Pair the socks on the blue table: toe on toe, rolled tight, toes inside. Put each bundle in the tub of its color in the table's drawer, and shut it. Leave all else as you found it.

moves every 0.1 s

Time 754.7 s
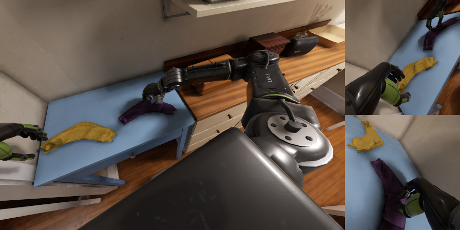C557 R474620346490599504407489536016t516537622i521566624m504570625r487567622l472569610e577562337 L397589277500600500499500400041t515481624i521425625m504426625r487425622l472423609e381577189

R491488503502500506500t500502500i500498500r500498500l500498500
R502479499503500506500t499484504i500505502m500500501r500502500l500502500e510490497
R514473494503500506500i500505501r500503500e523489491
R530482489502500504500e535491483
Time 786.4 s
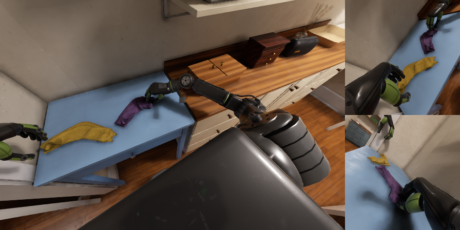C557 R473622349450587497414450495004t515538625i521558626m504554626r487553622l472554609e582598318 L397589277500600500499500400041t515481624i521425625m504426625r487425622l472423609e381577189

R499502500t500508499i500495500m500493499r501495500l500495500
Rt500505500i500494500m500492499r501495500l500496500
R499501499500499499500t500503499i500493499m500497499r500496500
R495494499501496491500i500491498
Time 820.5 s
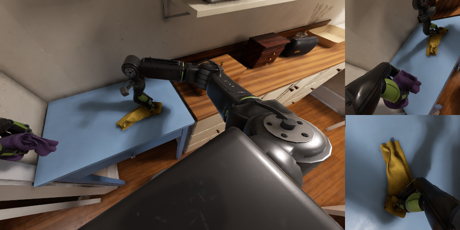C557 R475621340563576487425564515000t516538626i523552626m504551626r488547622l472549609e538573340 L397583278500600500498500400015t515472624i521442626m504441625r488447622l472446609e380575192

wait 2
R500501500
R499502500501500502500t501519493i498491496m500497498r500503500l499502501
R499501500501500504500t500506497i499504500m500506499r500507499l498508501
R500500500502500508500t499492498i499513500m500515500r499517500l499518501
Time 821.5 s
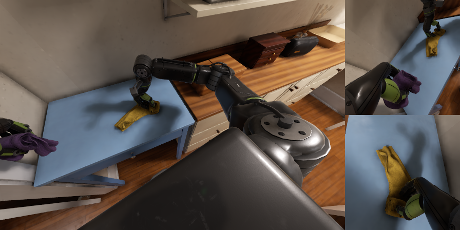C557 R472621341539592492410540518030t515525624i521569625m504570625r487567622l473570609e551576340 L397583277500600500498500400015t515472624i521442626m504441625r488447622l472446609e380575192

R495495501505500525500i500500501m500501501l500501500
R492495502505500524500t500506500i500499500m500499500r500498500l500498500
R490496503505500523500t501512498i500497499m500496499
R488497503504500520500t501517496i500494498m500495498
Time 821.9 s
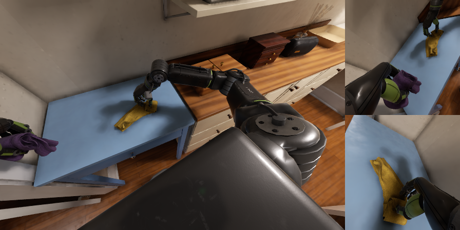C557 R468619342507600498402508519029t515527624i521569625m504571625r487568622l473570609e565580336 L397583277500600500498500400015t515472624i521442626m504441625r488447622l472446609e380575192

R488498502503501516500t500499500i500500501m500499500r500498500l500498500
R490494501503501512500t499491502i500501501m500500501r500502500l500502500
R494488501502500508500
R503481500501500507500t500494501
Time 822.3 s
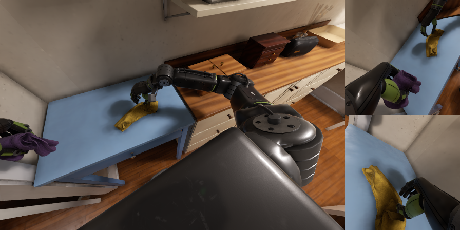C557 R462615343484599503403484520026t515527624i521568625m504569625r487568622l473570609e568583334 L397583277500600500498500400015t515472624i521442626m504441625r488447622l472446609e380575192

R515478497501500507500e523488497
R530486494501500505500
R541496491501500503500
R546502490501500502500
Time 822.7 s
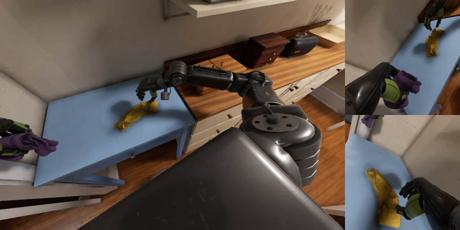C557 R471609341477597505405476519028t515525624i521568625m504569625r487568622l473570609e583577330 L397583278500600500498500400015t515472624i521442626m504441625r488447622l472446609e380575192

R543502491
R526502494500499501500
hold
hold
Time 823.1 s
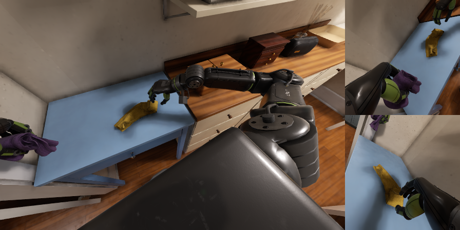C557 R485609338474596505405474519029t515525624i521568625m504569625r487568622l473570609e595571324 L397583278500600500498500400015t515472624i521442626m504441625r488447622l472446609e380575192

hold
R501501500
hold
hold
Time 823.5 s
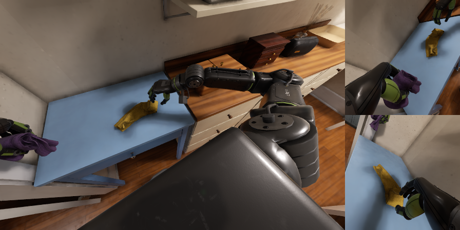C557 R485609338474597505405474519029t515525624i521568625m504569625r487568622l473570609e596571324 L397583277500600500498500400015t515472624i521442626m504441625r488447622l472446609e380575192

hold
Re499508498
Re498517495
Re498519494
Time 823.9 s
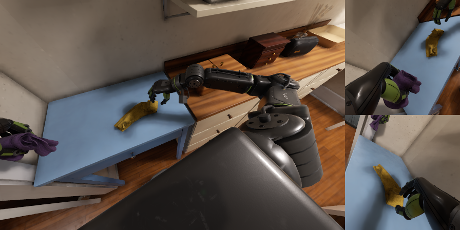C557 R485609338474597505405474519029t515525624i521568625m504569625r487568622l473570609e595574323 L397583277500600500498500400015t515472624i521442626m504441625r488447622l472446609e380575192

Re496518494
Re495520494
Re494521493
R501502499e494519493
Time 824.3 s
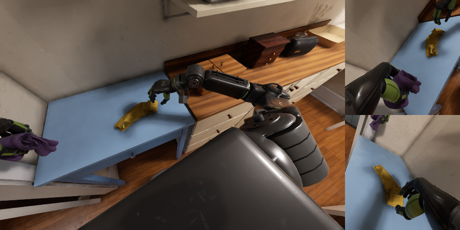C557 R485609338474597505405474519029t515525624i521568625m504569625r487568622l473570609e594583320 L397583277500600500498500400015t515472624i521442626m504441625r488447622l472446609e380575192

hold
hold
hold
R498505503500491507500t500496500i500504500m500504500r500504500l500504500
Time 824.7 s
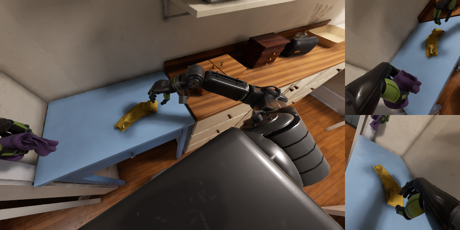C557 R484609338473596505405472516029t515525624i521568625m504569625r487569622l473571609e593585319 L397583278500600500498500400015t515472624i521442626m504441625r488447622l472446609e380575192

R497509506500482514500t500493500i500507500m500507500r500507500l500507500
R497513508500482515500
R496515508501484513500l500504500
R496519505501488510500
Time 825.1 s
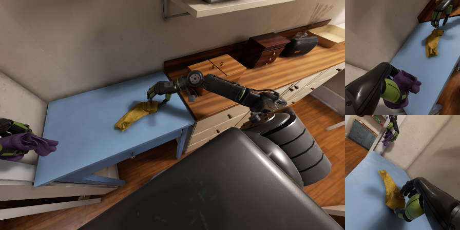C557 R482614341454588495412453492042t515519624i521575625m504575625r487575622l472578609e593588317 L397583277500600500498500400015t515472624i521442626m504441625r488447622l472446609e380575192

R497523502500494506500
R498518500500498502500
R499508499
hold
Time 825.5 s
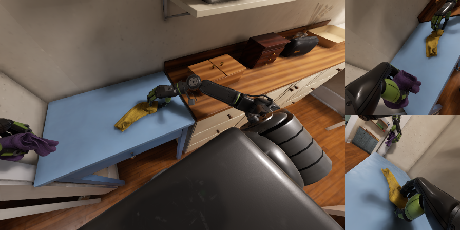C557 R481620341451587493414450489042t515518624i521575625m504576625r487575622l472578609e591594314 L397583277500600500498500400015t515472624i521442626m504441625r488447622l472446609e380575192

hold
R500502500t500503500i500498500m500498500r500497500l500497500
Rt500506500i500496500m500495500r500495500l500495500
R499502500i500496500r500495500l500495500
R499503499t500504500i500496500m500495500r500495500l500495500
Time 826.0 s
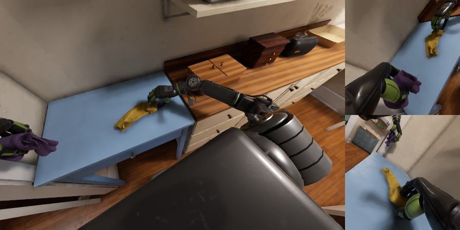C557 R481620341451587493414450489034t515523624i521572625m504572625r487571622l472573609e590594315 L397583278500600500498500400015t515472624i521442626m504441625r488447622l472446609e380575192

Rt500504500i500496500m500495500r500495500l500495500
R500502499i500496500m500495500r500495500l500495500
R499502500t500504500i500496500m500495500r500495500l500495500
R499503500t500504500i500496500m500495500r500495500l500495500
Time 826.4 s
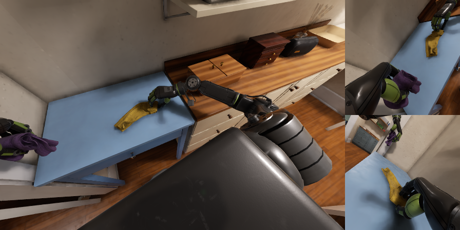C557 R480621341451587493414450489025t515527624i521567625m504566625r487565622l472567609e590594314 L397583278500600500498500400015t515472624i521442626m504441625r488447622l472446609e380575192

R499503499t500504500i500496500m500495500r500495500l500495500
R499503499t500504500i500496500m500495500r500495500l500495500
Rt500504500i500495500m500495500r500495500l500495500
R500502500t500504500i500495500m500495500r500494500l500495500
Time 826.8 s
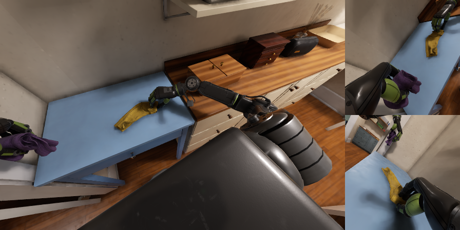C557 R480622341451587493414450489014t515532624i521562625m504560626r487559622l472561609e590595314 L397583278500600500498500400015t515472624i521442626m504441625r488447622l472446609e380575192

R499503500t500504500i500495500m500495500r500494500l500495500
R499503499t500505500i500495500m500494500r500494500l500495500
R499503499t500505500i500495500m500494499r500494500l500495500
R498503499t500505500i500494500m500493499r500494500l501495500
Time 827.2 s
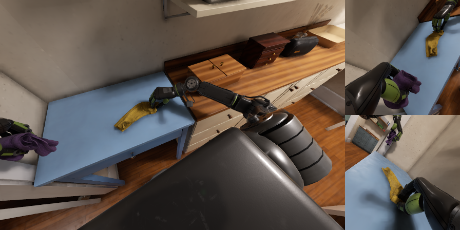C557 R479622341451587493414450489005t515536625i521557626m504555626r487551622l472555609e589595314 L397583278500600500498500400015t515472624i521442626m504441625r488447622l472446609e380575192

Rt500506500i500494500m500493499l501495500
R499501500500499498500t500507500i500493499m500498499l500496500 L500501500
R497494500502496491500t500506499i500493498m500497498l500497500
R493487499504492483500t501510497i500493498m500495498
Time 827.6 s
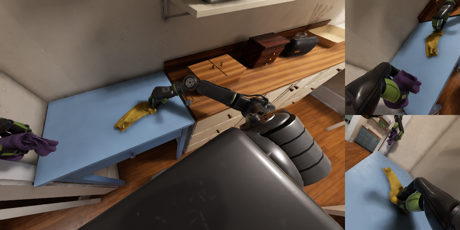C557 R478621341456590493412455486001t515537626i521553626m504553626r487547622l472549609e587594317 L397583278500600500498500400015t515472624i521442626m504441625r488447622l472446609e380575192

R491482499504491479500t501514495i499492497m500494498
R490482499504491478500t501517494i499490496m501494498
R487484498505490479500
R483487497506489480500
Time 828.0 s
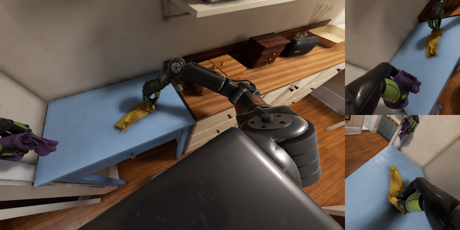C557 R475614340488599496405487470000t515539625i522552626m504551626r487547622l472549609e572587330 L397583278500600500498500400015t515472624i521442626m504441625r488447622l472446609e380575192

R479490496507488481500i498491497
R477492494508487482500
R478495492509485483500
R479498489509485484500
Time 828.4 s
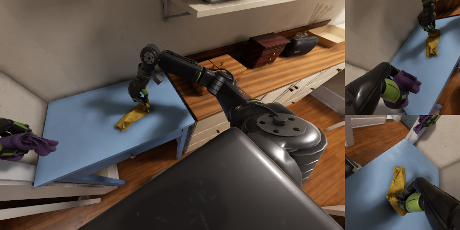C557 R467610339516598509414518452000t515539625i521552626m504550626r487547622l472549609e549580338 L397583278500600500498500400015t515472624i521442626m504441625r488447622l472446609e380575192

R482503485510485485500
R484507481511484486500
R486511480511484487500
R487515479511483488500
